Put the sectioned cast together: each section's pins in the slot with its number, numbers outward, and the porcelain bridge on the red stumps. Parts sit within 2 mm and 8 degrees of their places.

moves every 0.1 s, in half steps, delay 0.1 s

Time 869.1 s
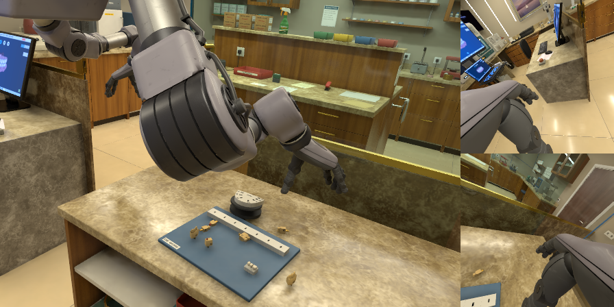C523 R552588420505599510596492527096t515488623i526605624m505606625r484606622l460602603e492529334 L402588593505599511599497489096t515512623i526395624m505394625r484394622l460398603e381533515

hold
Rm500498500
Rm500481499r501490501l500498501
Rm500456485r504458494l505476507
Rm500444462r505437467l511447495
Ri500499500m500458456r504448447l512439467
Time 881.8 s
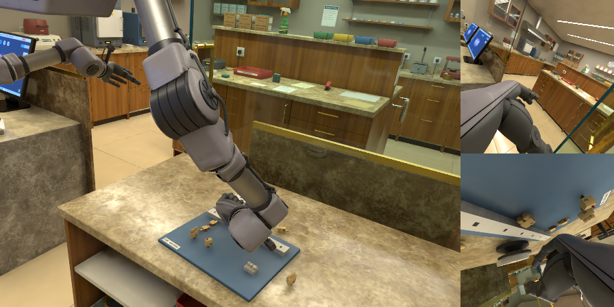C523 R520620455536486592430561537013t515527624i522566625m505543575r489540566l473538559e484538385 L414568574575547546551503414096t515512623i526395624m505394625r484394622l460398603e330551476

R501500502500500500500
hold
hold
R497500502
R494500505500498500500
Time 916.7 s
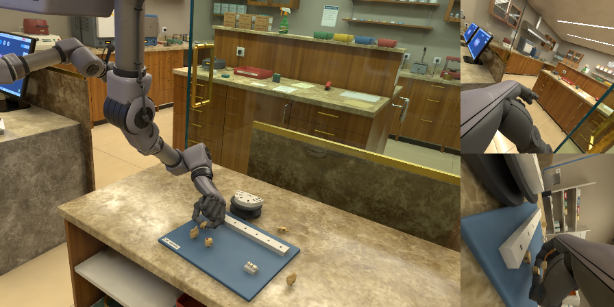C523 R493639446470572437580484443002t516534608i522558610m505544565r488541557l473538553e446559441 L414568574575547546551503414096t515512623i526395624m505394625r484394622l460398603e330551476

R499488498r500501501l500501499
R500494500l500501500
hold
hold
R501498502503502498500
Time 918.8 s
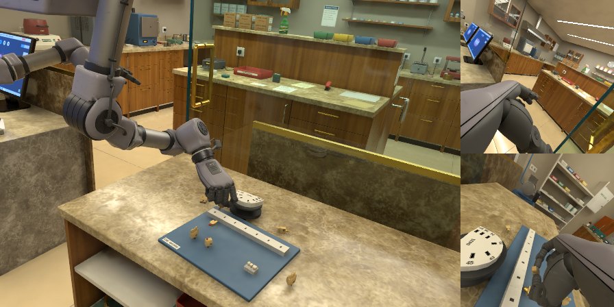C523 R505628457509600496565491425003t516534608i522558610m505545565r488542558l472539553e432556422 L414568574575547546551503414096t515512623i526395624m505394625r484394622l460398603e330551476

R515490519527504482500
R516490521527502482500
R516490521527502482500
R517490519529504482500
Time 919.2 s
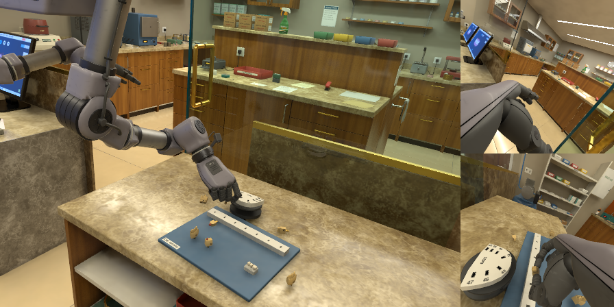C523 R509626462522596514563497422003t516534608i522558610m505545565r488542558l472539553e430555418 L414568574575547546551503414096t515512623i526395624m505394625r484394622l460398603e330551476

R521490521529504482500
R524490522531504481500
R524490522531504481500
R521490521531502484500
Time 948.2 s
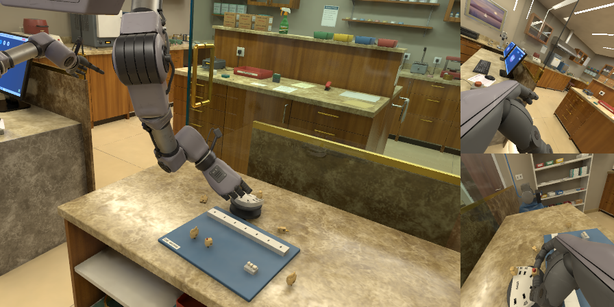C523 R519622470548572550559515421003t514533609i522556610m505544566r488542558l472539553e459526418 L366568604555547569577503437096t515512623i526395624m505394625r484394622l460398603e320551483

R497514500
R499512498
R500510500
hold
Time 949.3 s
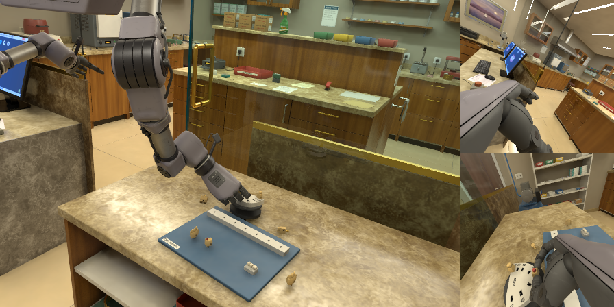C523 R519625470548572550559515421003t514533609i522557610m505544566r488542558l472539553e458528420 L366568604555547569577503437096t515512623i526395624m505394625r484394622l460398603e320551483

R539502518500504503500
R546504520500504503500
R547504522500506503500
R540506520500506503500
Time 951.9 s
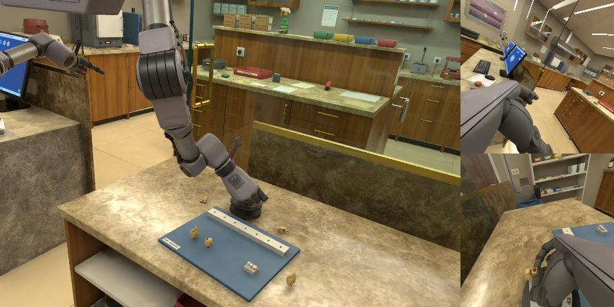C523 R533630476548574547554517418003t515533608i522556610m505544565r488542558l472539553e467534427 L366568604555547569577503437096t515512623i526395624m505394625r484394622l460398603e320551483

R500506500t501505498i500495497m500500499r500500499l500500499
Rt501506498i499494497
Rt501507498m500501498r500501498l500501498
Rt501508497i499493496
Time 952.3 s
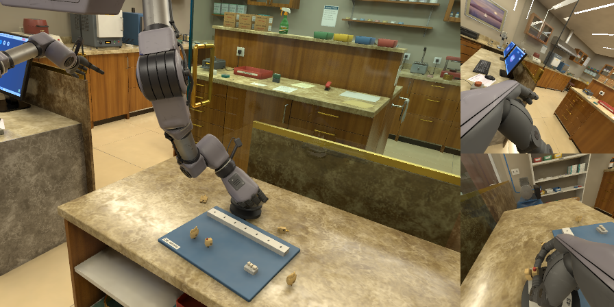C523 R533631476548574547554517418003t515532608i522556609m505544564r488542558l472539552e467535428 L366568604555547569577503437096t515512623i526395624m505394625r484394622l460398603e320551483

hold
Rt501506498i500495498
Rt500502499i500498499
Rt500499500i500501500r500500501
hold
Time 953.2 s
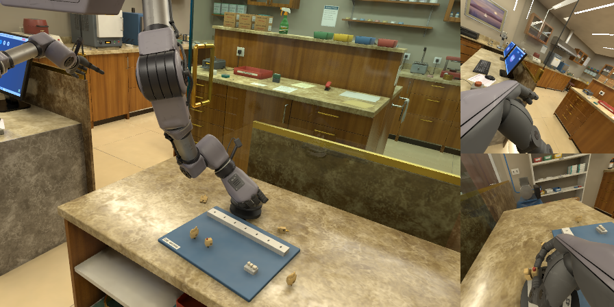C523 R533631476548574547554517418006t515530608i522558609m505545563r488544557l472540551e467535428 L366568604555547569577503437096t515512623i526395624m505394625r484394622l460398603e320551483

Ri500503500
Rt500499500
Rt500502500
R500498507502496496500
R500494510502494493500
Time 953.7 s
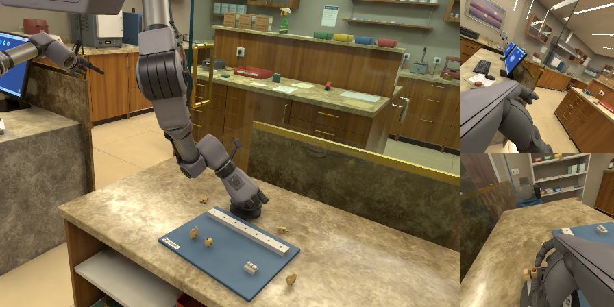C523 R533631476548574547554517418011t515527608i522561609m505545563r488543557l472540551e467535428 L366568604555547569577503437096t515512623i526395624m505394625r484394622l460398603e320551483

hold
hold
hold
Rt501502500i500499500m500498511r500497509l501497509
Rt501505500i500495500
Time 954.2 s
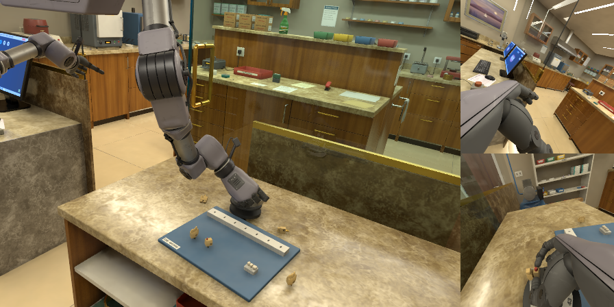C523 R533630477549573549557516419009t515529608i522561609m505545563r488543557l472540551e467535427 L366568604555547569577503437096t515512623i526395624m505394625r484394622l460398603e320551483

hold
Rt500504500l500500502
Rt500501499i500498499
Rt501507496i499492495m500500498r500501499l500501498
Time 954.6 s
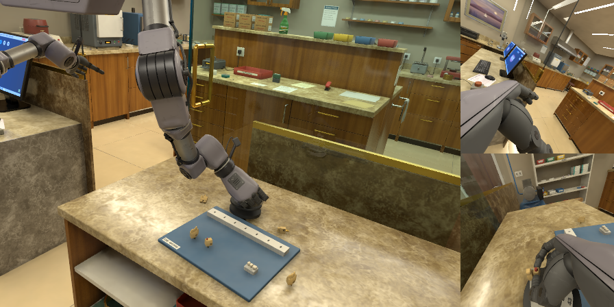C523 R533630477548573548557516419003t515533609i522558610m505543574r489540565l473537559e467535427 L366568604555547569577503437096t515512623i526395624m505394625r484394622l460398603e320551483

Rt502513493i499487492m500500497r500500497l500500497
Rt502515492i499486491m500500497r500500497
Rt503516492i499485491m500500497r500500497l500500498
Rm500500497r500500497l500500498
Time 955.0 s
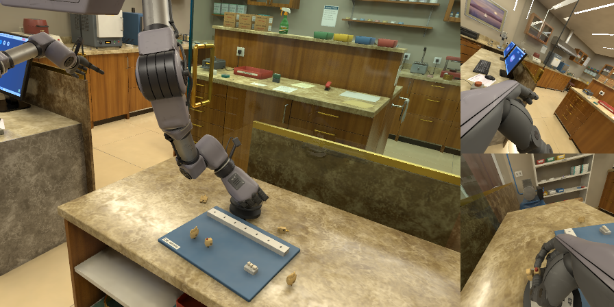C523 R533630477548573549557516419002t515533608i522557609m505543571r489540563l473537557e467535427 L366568604555547569577503437096t515512623i526395624m505394625r484394622l460398603e320551483

Rm500500497l500500498
Rm500500497r500500497l500500498
hold
Rt503515493i499486491m500500497r500501497l500501498
R498504501i499487492m500500497l500501498
R498508501500502500500t502514494r500501498
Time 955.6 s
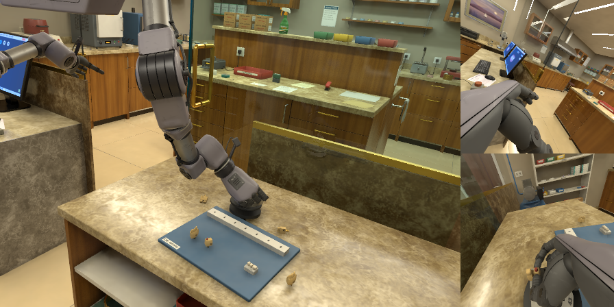C523 R533630477549573549557516419002t515533608i522557609m505543567r488541558l473538554e467535427 L366568604555547569577503437096t515512623i526395624m505394625r484394622l460398603e320551483

R497512500m500501498r500501499l500501498
R495516496r500501499
R494522495502502499500
R492524496t502514494i499488493m500501499r500501499l500501500
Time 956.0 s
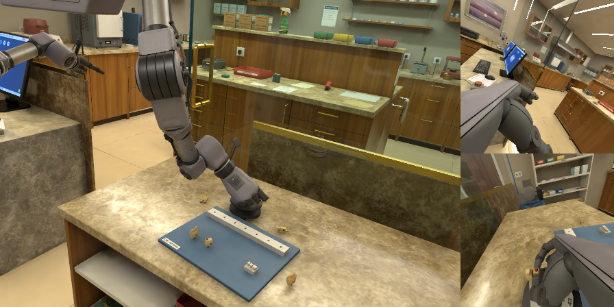C523 R533631476549573548557515419002t515533608i522556609m505544564r488542556l472539551e467535428 L367568604555547569577503437096t515512623i526395624m505394625r484394622l460398603e320551483

R492524499i499489493l500501500
R490524500t502514494i499490494
Rt501514494i499491494
Rt501514494
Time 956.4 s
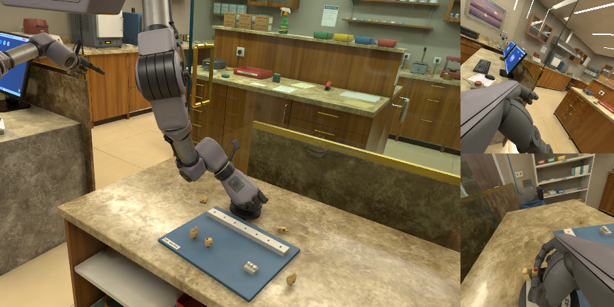C523 R533632475548573548558515420004t516531609i522555609m505545563r488543555l472540551e466535428 L367568604555547569578503437096t515512623i526395624m505394625r484394622l460398603e320551483

hold
hold
R495516506
R495512509t500516493i499490494
R497508512
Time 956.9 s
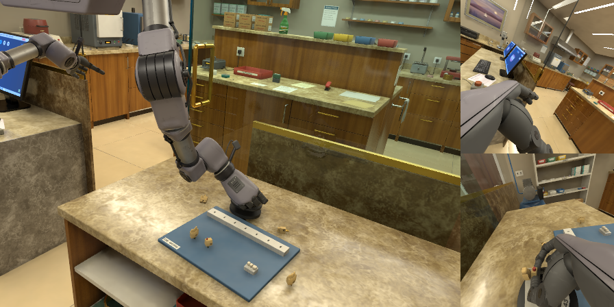C523 R533632475547574548558515420004t517530609i522554608m505545563r488543555l472540551e466535428 L367568604555547569578503437096t515512623i526395624m505394625r484394622l460398603e320551483

R500502513
R503500513
R503500513
Rt502514494i499491494
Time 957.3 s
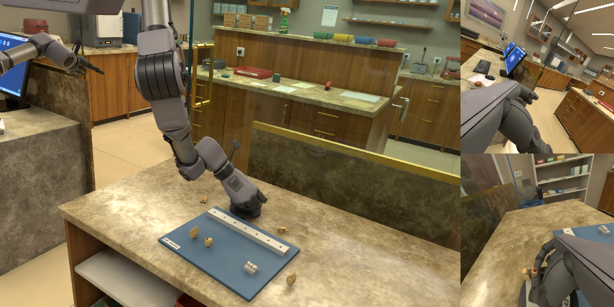C523 R533631476548573548557515419004t515531609i522555609m505545563r488544555l472540551e466535428 L366568604555547569577503437096t515512623i526395624m505394625r484394622l460398603e320551483

hold
Rt503512495i500492495
hold
Rt503511495i500493495
hold
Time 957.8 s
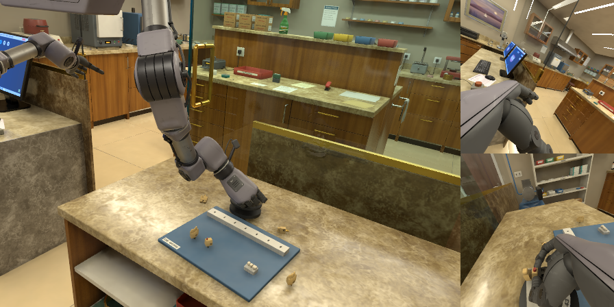C523 R533631476549573548557515419004t515531609i522555609m505545563r488544555l472540551e466535428 L366568604555547569577503437096t515512623i526395624m505394625r484394622l460398603e320551483

Rt502508497i500495497
Rt501503499i500498499
Rt500499500i500501500
hold
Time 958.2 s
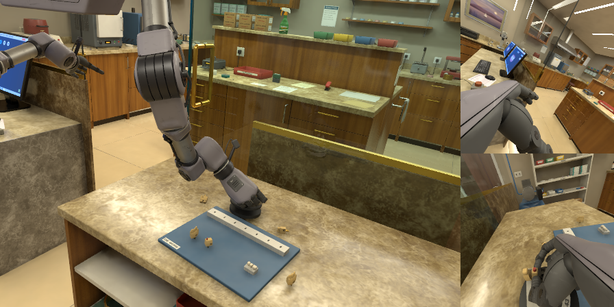C523 R533631476549573548557515419004t515531609i522555609m505545563r488544555l472540551e466535428 L366568604555547569577503437096t515512623i526395624m505394625r484394622l460398603e320551483

Rt500499500i500501500
R501502512t500499500i500501500
Rt500497500i500503500
Rt500495500i501504500
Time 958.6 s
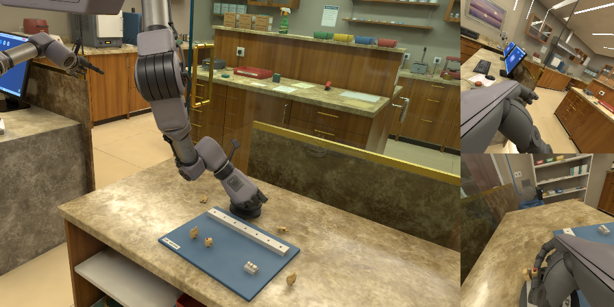C523 R533631476549573548557515419007t515529609i522556609m505545563r488544555l472540551e466535428 L366568604555547569577503437096t515512623i526395624m505394625r484394622l460398603e320551483

Rt500497500
Rt500499500
Rt500502500
R500502510
R499500508
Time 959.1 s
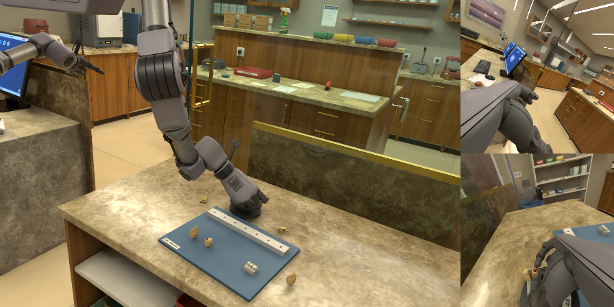C523 R533631476549573548557515419011t515526609i522560609m505545563r488544555l472540551e466535428 L366568604555547569577503437096t515512623i526395624m505394625r484394622l460398603e320551483

R498498507
R496496505
hold
Rr500501500
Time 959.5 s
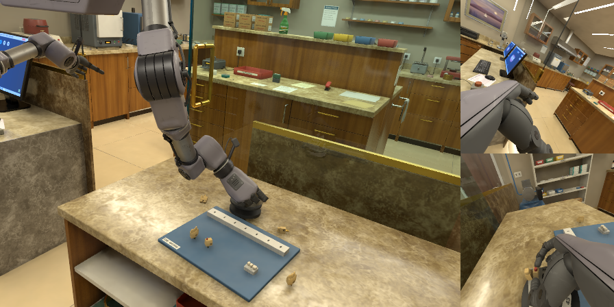C523 R532630477549572548557515419011t515527609i522560609m505545563r488543556l472540551e466535428 L366568604555547569578503437096t515512623i526395624m505394625r484394622l460398603e320551483

hold
hold
Rt501505499i500497500m500498512r501496511l501497509
Rt500507499i499496500
R501500502
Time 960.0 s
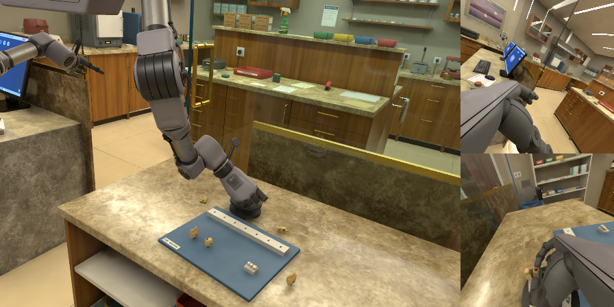C523 R532630477550572548556515419007t516530609i522559609m505543568r488541560l473538555e466535428 L366568604555547569577503437096t515512623i526395624m505394625r484394622l460398603e320551483

Rt500504500i500501500m500501503r500500503
Rt501501499i500497498m500501500l500501500
Rt501507496i499491495m500500497r500500498l500500498
Rt502513493i499485492r500500497l500500497
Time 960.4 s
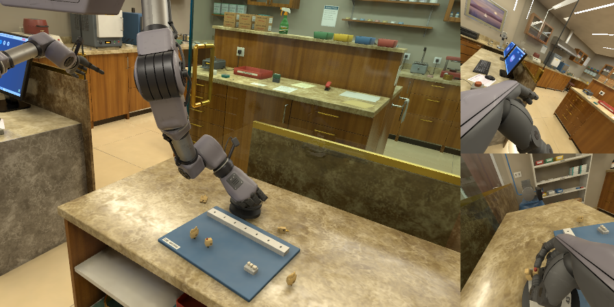C523 R532630477549573548556515419003t515533608i522558609m505544574r489540565l473538560e466535428 L366568604555547569577503437096t515512623i526395624m505394625r484394622l460398603e320551483

Rt502515492i499486491m500500497
R500502503t503516492i499485491m500500497r500500497l500500497
Rm500500497r500500497
R500502503m500500497l500500498
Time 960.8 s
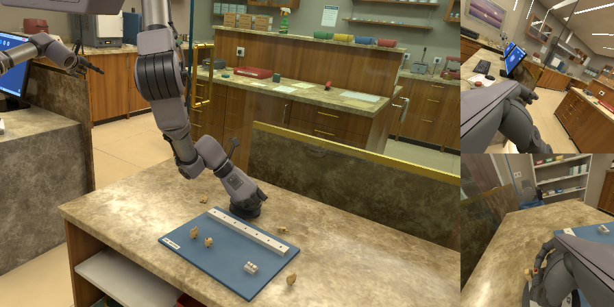C523 R533630477550572548556515419002t515533608i522557609m505544571r489540562l473537557e466535428 L366568604555547569577503437096t515512623i526395624m505394625r484394622l460398603e320551483

R501502504t502516492m500500497r500501497l500500498
R502502506
R502502506m500500497r500501497l500501498
R502502506
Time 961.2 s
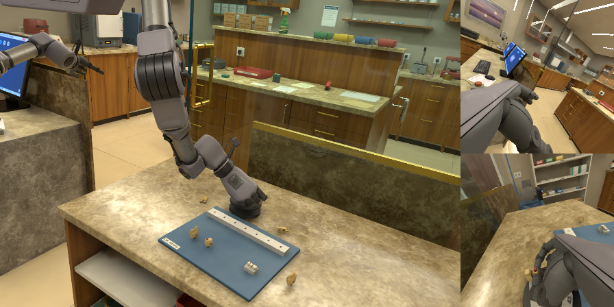C523 R533630477550572548556515419002t515533608i522557609m505543567r488541559l473537554e466535428 L366568604555547569577503437096t515512623i526395624m505394625r484394622l460398603e320551483

R502504506t502515493i499486492m500500497r500501498l500501498
hold
R501506504m500501498r500501499l500501499
Rt502514493
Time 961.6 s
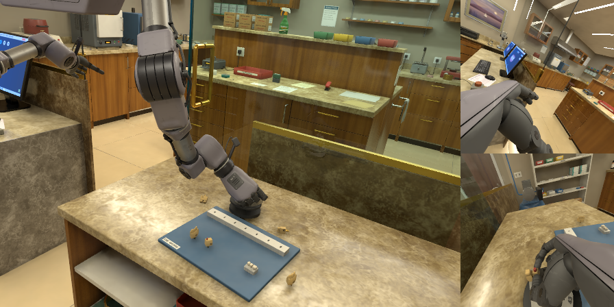C523 R533630478550572548556515419002t515533608i522556609m505544564r488542557l473538552e466536428 L366568604555547569577503437096t515512623i526395624m505394625r484394622l460398603e320551483

Ri499487492l500501499
Rm500501500r500500499l500501499
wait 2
R501502504493498500500
R501498504484494502500
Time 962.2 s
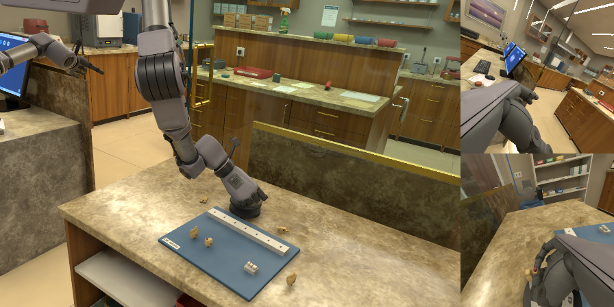C523 R533630478549573548557515419003t515533608i522556609m505545563r488543556l472540551e466536428 L366568604555547569577503437096t515512623i526395624m505394625r484394622l460398603e320551483

R501496504481492502500
R500498500484494499500
Rt502512495i499489494
R500502497t502510496i499490495
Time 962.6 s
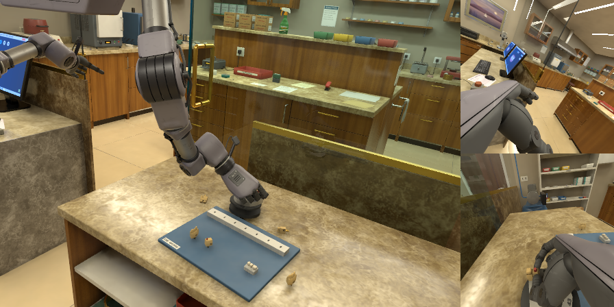C523 R533630478547578541560506420003t515533608i522556609m505545563r488543556l472540551e467536429 L366567604554547569578503437096t515512623i526395624m505394625r484394622l460398603e320551483

R500506497t502505498i500494497m500500499
R500508497
Rt501507497i499493496
Rt501509497
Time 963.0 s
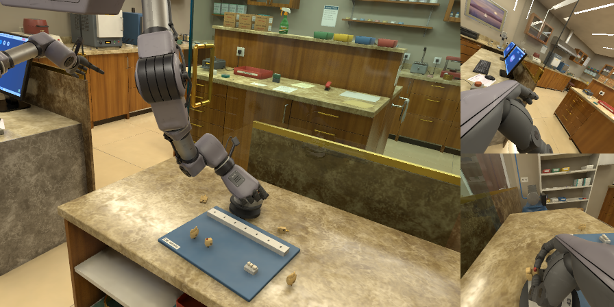C523 R533630477547578541560506420003t516532608i522556609m505545562r488543556l472540551e466536429 L366568604555547569577503437096t515512623i526395624m505394625r484394622l460398603e320551483

R499504498t501511496i499491495m500500501
Rt501512495i499489494
Rt501514494i499488493
hold
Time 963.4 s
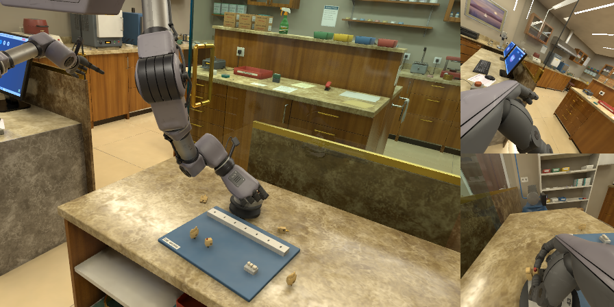C523 R533630477547578541560506420003t516533608i522556609m505545563r488543556l472540551e466537429 L366568604555547569578503437096t515512623i526395624m505394625r484394622l460398603e320551483

Rt501513494
R499506498498500501500i499489493
R499508498
R499510498
R499512498
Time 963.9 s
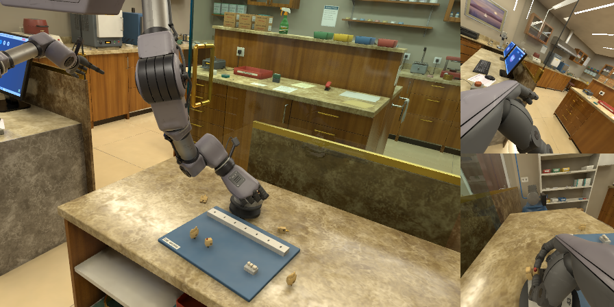C523 R533631477547578541560506420003t516533608i522556609m505545563r488543556l472540551e466537430 L366568604555547569577503437096t515512623i526395624m505394625r484394622l460398603e320551483

R498512497
R498510497500500503500
Rt502515494i499487493
R500510497t502517493i499487492
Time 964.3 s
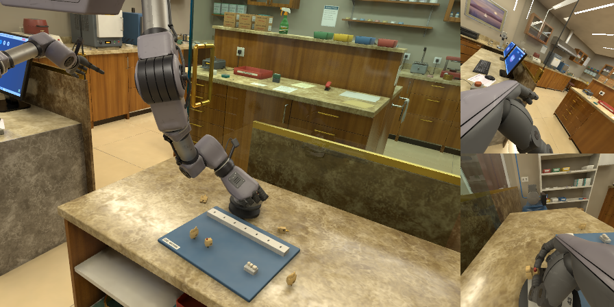C523 R533632477546579541560506420003t516532608i522556609m505545563r488543555l472540551e466537430 L366567605555547569577503437096t515512623i526395624m505394625r484394622l460398603e320551483

Ri499486492
Ri499486491
hold
hold
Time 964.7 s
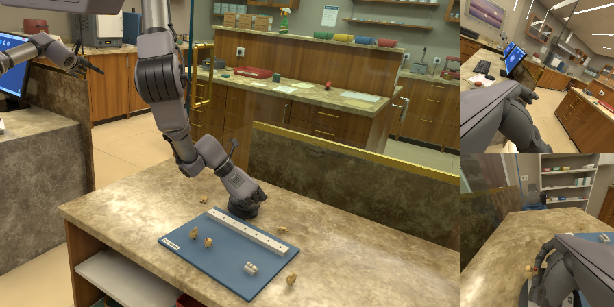C523 R532632477546579541560506420004t516532607i522556609m505545563r488543555l472540551e466537430 L366568604555547569577503437096t515512623i526395624m505394625r484394622l460398603e320551483

hold
hold
hold
hold
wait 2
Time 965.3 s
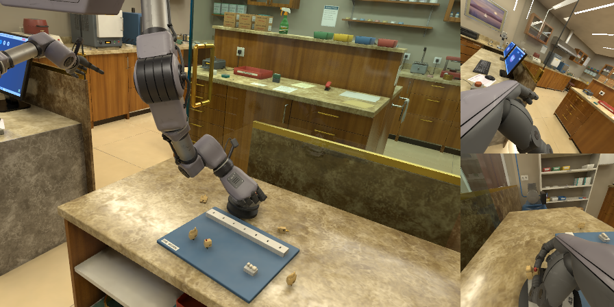C523 R532632477545579541560507420004t515532607i522555608m505545563r488543555l472540551e466537430 L366568604554547569577503437096t515512623i526395624m505394625r484394622l460398603e320551483

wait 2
R508506501
R508508501
R508510501
R507512500
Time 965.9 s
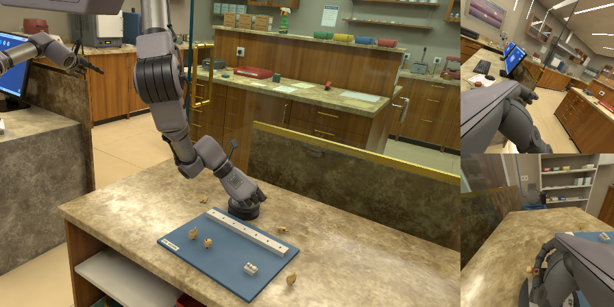C523 R532632477546579541560506420004t514531608i522555608m505545563r488543555l472540551e466537430 L366567604554547569577503437096t515512623i526395624m505394625r484394622l460398603e320551483

R506512501
hold
hold
R506508501
R507504502
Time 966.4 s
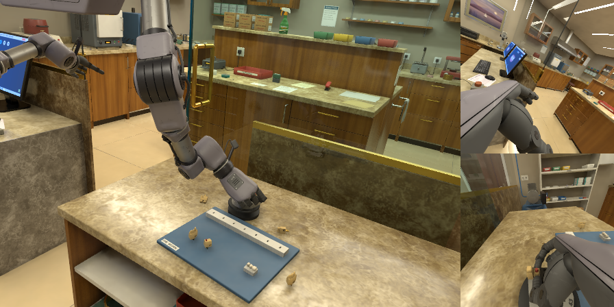C523 R532633477545579541560506421004t514531607i522555608m505545563r488543555l472540551e465537430 L366568604555547569577503437096t515512623i526395624m505394625r484394622l460398603e320551483

R507500502
R507496502500500497500
R508494504
R507494502
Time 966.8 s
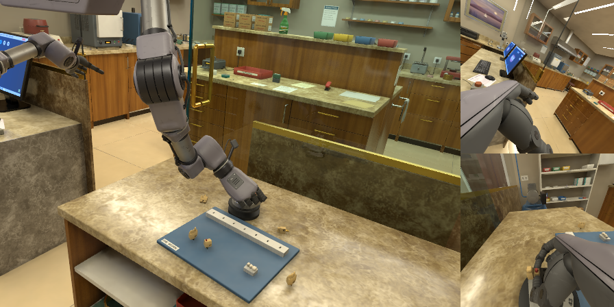C523 R532632477546579541560506420003t514532608i522555609m505545563r488543555l472540551e466537430 L366568604554547569577503437096t515512623i526395624m505394625r484394622l460398603e320551483

hold
Rt504514493i499488493
Rt504513494i499489493
Rt504511495i499490494
